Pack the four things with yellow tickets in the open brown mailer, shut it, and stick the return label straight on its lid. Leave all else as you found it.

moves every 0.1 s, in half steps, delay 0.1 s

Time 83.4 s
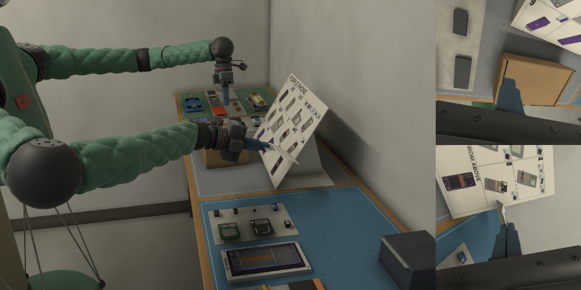C525 R527629517595528516528404505000e420582398 L500632622504598480519479404000e402602714

R441506601500498500500e555518565
R446502600e556516571
R441502603e559516580
R439506603e558520584
R441504601500498500500e555518589
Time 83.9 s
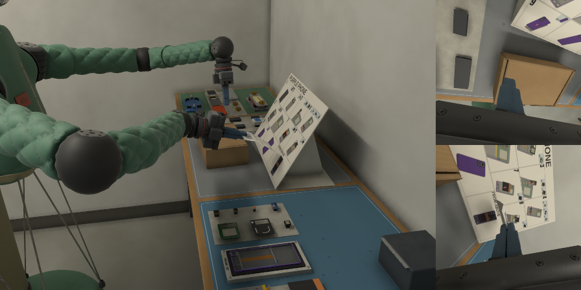C525 R512631543594528517528404505000e434585414 L499632623504598480519479404000e402602714

R441504601
R442504599
R441504601e548526598
R442504599e545518601
R442504595500498500500e539518602
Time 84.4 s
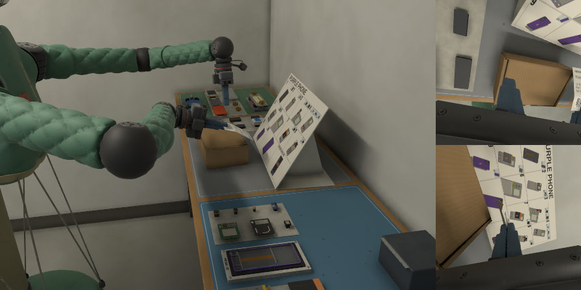C525 R497632570594529518528404505000e446590437 L499632623504598479519479404000e402602714

R445504590e532524595
R459500568e521522575
R472500544e513516553
R484498522e507510528
Re503504515
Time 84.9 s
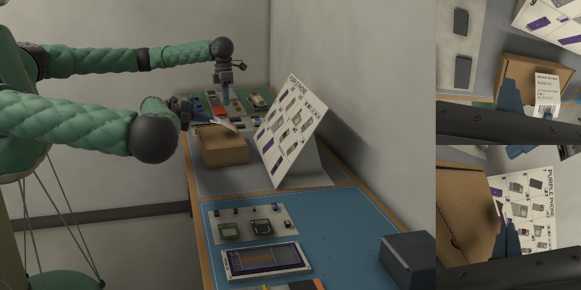C525 R486634590594529518528404506000e453593458 L499632623504598479519479404000e402602714

hold
hold
R498498498
hold
R499498496
R499498494
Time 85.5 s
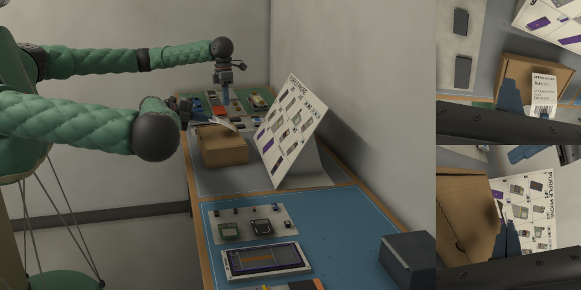C525 R485634591594529518528404506000e454593459 L499632623504598479519479404000e402602714

R497500493
hold
hold
hold
R502510498 L499500484504500499500
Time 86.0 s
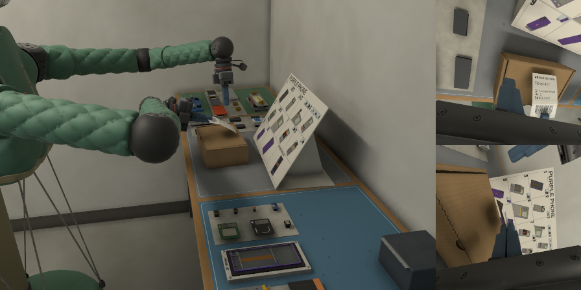C525 R485634590594529518528404506000e454593459 L499632623504598479519479404000e402602714

R506524499 L502502468506500499500
R502534498500502500500 L504508446510500500500
R494532497 L505512436514500500500
R488528498 L504514421516500501500
R487526496 L504512419516500501500
